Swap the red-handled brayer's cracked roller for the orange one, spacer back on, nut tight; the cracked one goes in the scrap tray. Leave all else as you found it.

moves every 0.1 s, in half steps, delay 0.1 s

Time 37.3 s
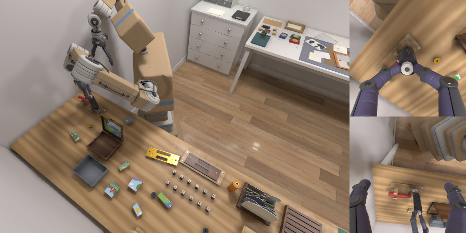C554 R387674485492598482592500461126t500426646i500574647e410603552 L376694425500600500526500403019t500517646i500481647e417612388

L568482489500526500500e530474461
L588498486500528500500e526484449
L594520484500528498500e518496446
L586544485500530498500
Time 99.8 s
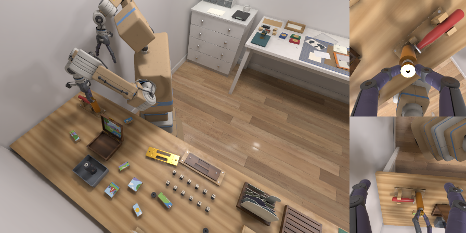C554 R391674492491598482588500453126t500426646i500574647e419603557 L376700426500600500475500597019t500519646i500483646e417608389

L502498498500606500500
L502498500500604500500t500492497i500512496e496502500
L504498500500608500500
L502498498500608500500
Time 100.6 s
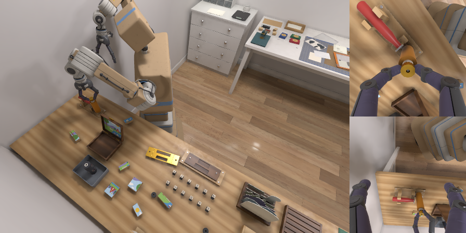C554 R391674492491598482588500453126t500426646i500574647e419603557 L376700426500600500596500527019t500519646i500483646e419606391

Lt500503500i500497500
Lt500505500i500495500
Lt500507500i500493500
Lt500504500i500495500
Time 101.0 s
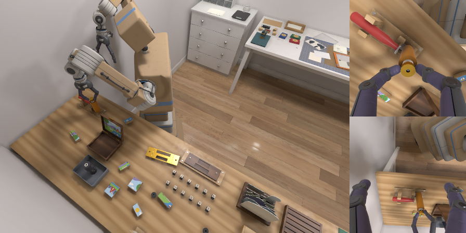C554 R391674492491598482588500453126t500426646i500574647e419603557 L376700426500600500599500516027t500523646i500479646e419605391

L502498500500494500500
L504498500500456500500
L504498500500416502500
L502498498500396502500
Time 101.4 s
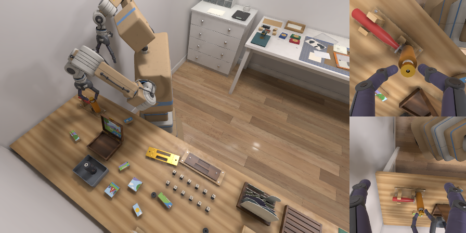C554 R391674492491598482588500453126t500426646i500574647e419603557 L377700426501600500593500537034t500526646i500475647e418607390

L502496498502394500500
L502498498502392500500
L502498500500392502500
L502498500498394502500
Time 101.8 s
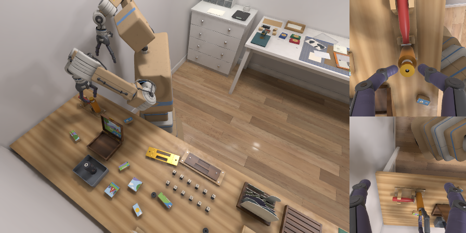C554 R391674492491598482588500453126t500426646i500574647e419603557 L376700426500600500538499592034t500526646i500475647e415610387

L504496500500394500500
L502496500500394500500
L502498498500392500500e488514497
L502498500500392500500
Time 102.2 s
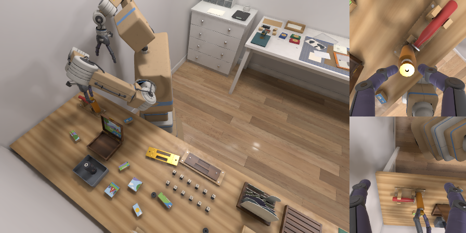C554 R391674492491598482588500453126t500426646i500574647e419603557 L376700426500600500470500596034t500526646i500475647e413613385

L504498500500392500500
L502498498500392502500
L502498498500392502500
L504498500500394500500e498504504
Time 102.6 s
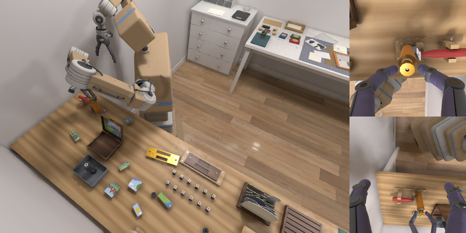C554 R391674492491598482588500453126t500426646i500574647e419603557 L376700426500600500410500544034t500526646i500475647e410616383

L504498500500394500500
L504496500500394500500e502498504
L502498498500394500500
L502498498500396500500e500500504
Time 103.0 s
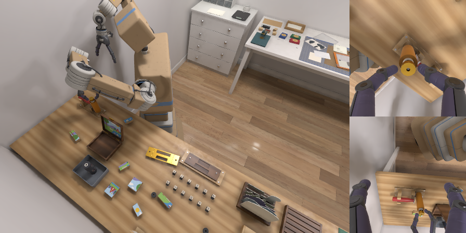C554 R391674492491598482588500453126t500426646i500574647e419603557 L377700426500600500406500467034t500526646i500475647e410616383

L502498500500406500500t500495500i500506500e500498504
L502496500500438500500t500497500i500504499
L502498500500474500500t500488497i500519494
Lt500496500i500505500
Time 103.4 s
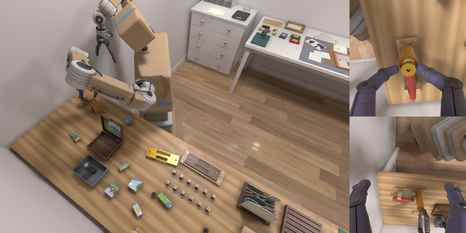C554 R391674492491598482588500453126t500426646i500574647e419603557 L377699426500600500445500416028t500523646i500478646e410616383

L502498498500504500500t500500501
L504498498500508500500t500491497i500511496
L504498498500514502500t500479490i500529485
L502498498500546500500t500470484i500540474
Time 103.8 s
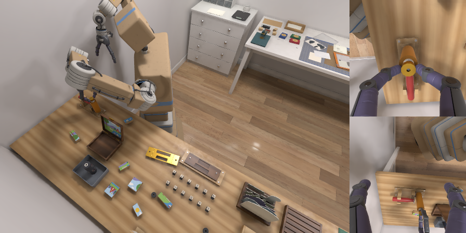C554 R391674492491598482588500453126t500426646i500574647e419603557 L377700426500600500446500416021t500520646i500483646e410616383

L502498500500582500500i500538476
L502496500500600500500t500471485i500539475e513484509
L502496498500604500500
L502496498500602500500
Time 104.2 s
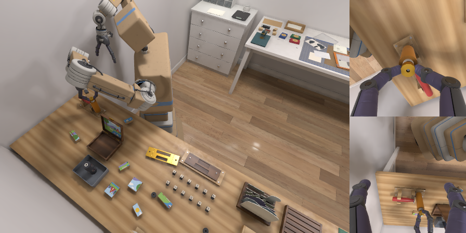C554 R391674492491598482588500453126t500426646i500574647e419603557 L377700426500600500411500455017t500518644i500484645e411614384

L502496500500604500500i500540475
L504498500500602500500e513484511
L504496498500602500500
L502496498500602500500
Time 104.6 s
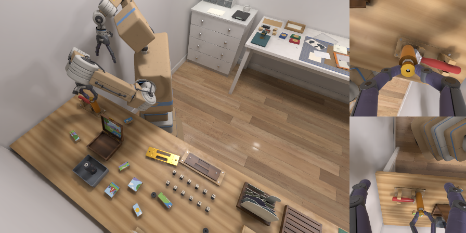C554 R391674492491598482588500453126t500426646i500574647e419603557 L377700426500600500404500529017t500518644i500484645e414611386

L502498500500604500500
L502496500500604500500
L502496498500602500500e503496506
L502498498500602500500e498502500
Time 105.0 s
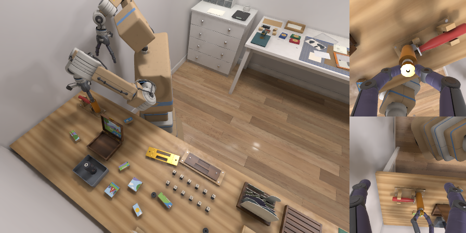C554 R391674492491598482588500453126t500426646i500574647e419603557 L377700426500600500452500588017t500518644i500484645e417608388

L502498498500604500500
L502496498500606498500e498502502
L502496500500602498500
L502498500502592500500e498502500
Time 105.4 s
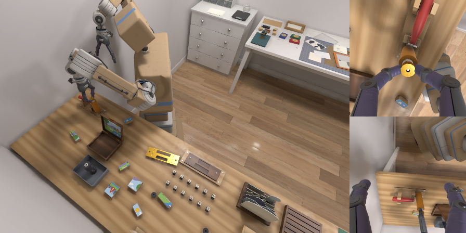C554 R391674492491598482588500453126t500426646i500574647e419603557 L377700426500600500527500596017t500518644i500484645e417608389

L504496500500582500500e496504498
L504496498500568500500
L502498500500554500500
L502496500500540500500
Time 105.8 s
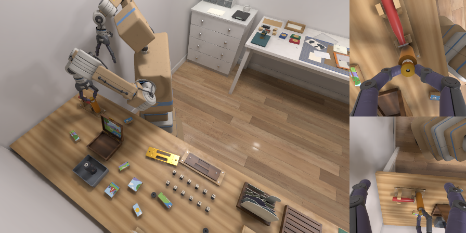C554 R390674492491598482588500453126t500426646i500574647e419603557 L377700426500600500578500563017t500518644i500484645e417608389

L504496500500528500500
L504498498500516500500
hold
hold
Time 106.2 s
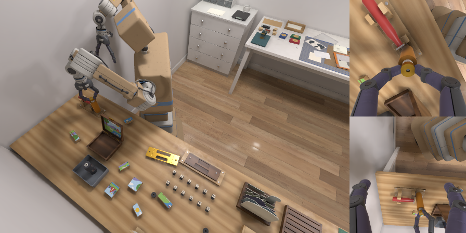C554 R390674492491598482588500453126t500426646i500574647e419603557 L377700426500600500590500544017t500518644i500484645e418607389

Lt500479490i500532483
Lt500492498i500512496
Lt500501500i500499500
Lt500503500i500498500
L502498500
hold
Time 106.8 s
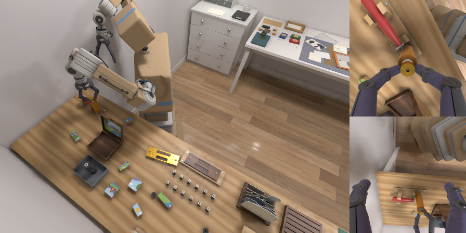C554 R391674492491598482588500453126t500426646i500574647e419603557 L377700426500600500590500544023t500520645i500481646e418607389

L502496500t500505500i500494500
L502484498t500517501i500480501
L502466498t500516501i500480501
L506438497i500486501
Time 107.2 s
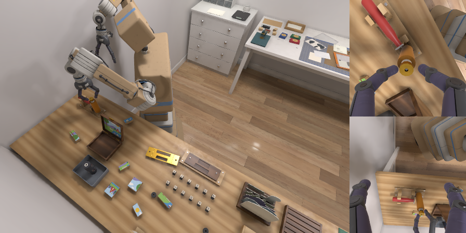C554 R390674492491598482588500453126t500426646i500574647e419603557 L377698426500600500590500544042t500530645i500471646e418606390

L513414495
L531412489t500502500i500499500
L546420483
L542444485
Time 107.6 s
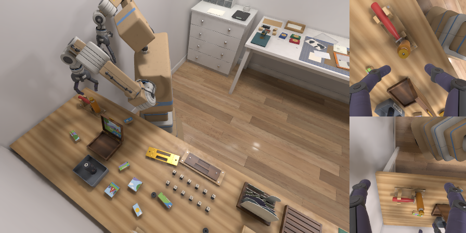C554 R391674492491598482588500453126t500426646i500574647e419603557 L381681424499600500590501544059t500538646i500462647e427600389

L529466489
L515484494
L506494499
hold
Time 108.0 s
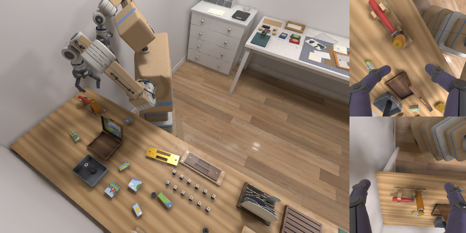C554 R391674492491598482588500453126t500426646i500574647e419603557 L386675422500600500590500544059t500539646i500462647e434596386

hold
hold
hold
hold
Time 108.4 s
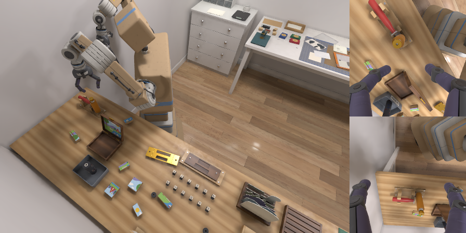C554 R391674492491598482588500453126t500426646i500574647e419603557 L386675422500600500590500544059t500539646i500462647e434596386

hold
hold
hold
hold
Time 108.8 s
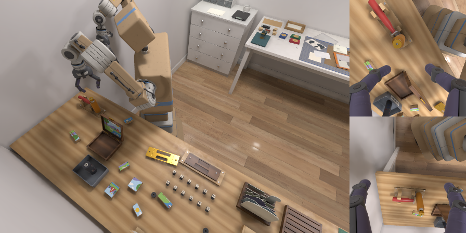C554 R391674492491598482588500453126t500426646i500574647e419603557 L386675422500600500590500544059t500538646i500462647e434596386

done
